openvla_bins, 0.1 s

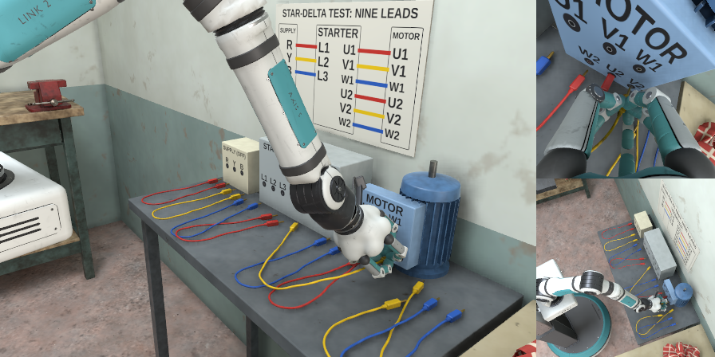R 225 148 841, 59 52 62, 35 53 -77, 6, tips 0 -11 140, 6 -3 137, 5 7 139, -4 13 141, -11 -9 141. Base. Camera 493, 0 -94 -35

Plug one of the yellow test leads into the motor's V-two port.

129 130 129 128 128 127 0 128 128 128 128 128 128 128 128 128 128 128 128 128 128 128 128 128 128
